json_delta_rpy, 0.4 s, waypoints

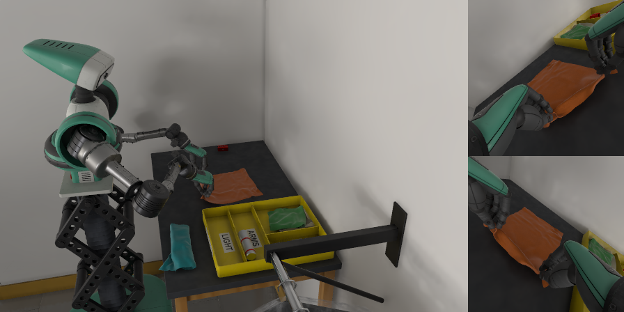R 423 -25 60, 1 17 -98, 98 22 5, 0, tips 14 40 125, 20 50 125, 3 46 125, -13 47 122, -28 49 109. L 431 143 61, 2 -16 -99, -97 23 -6, 0, tips 15 -42 125, 21 -54 126, 3 -49 126, -13 -47 121, -28 -49 109. Base. Camera 246 -1619 1069, 17 87 -47, 98 -20 -3

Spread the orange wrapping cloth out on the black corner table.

{"right": {"position": {"x": -41.3, "y": -0.3, "z": -13.5}, "rotation": {"roll": -0.6, "pitch": 2.3, "yaw": -0.1}, "thumb": {"thumb_x": 3.2, "thumb_y": 22.1, "thumb_z": -9.6}, "index": {"index_x": -0.6, "index_y": -13.7, "index_z": -5.8}, "middle": {"middle_x": 1.4, "middle_y": -4.7, "middle_z": -3.1}, "ring": {"ring_x": 0.0, "ring_y": 0.7, "ring_z": 0.0}, "little": {"little_x": 0.1, "little_y": 0.0, "little_z": 0.0}}, "left": {"position": {"x": -41.5, "y": -0.1, "z": -14.5}, "rotation": {"roll": 0.7, "pitch": 2.4, "yaw": -0.3}, "thumb": {"thumb_x": 2.1, "thumb_y": -22.2, "thumb_z": -9.2}, "index": {"index_x": -1.2, "index_y": 11.9, "index_z": -4.9}, "middle": {"middle_x": 1.1, "middle_y": 7.8, "middle_z": -3.9}, "ring": {"ring_x": 0.0, "ring_y": 0.2, "ring_z": -0.1}, "little": {"little_x": 0.1, "little_y": 0.0, "little_z": 0.0}}, "base": {"forward": -0.1, "left": 0.1, "turn_left": 0.0}}
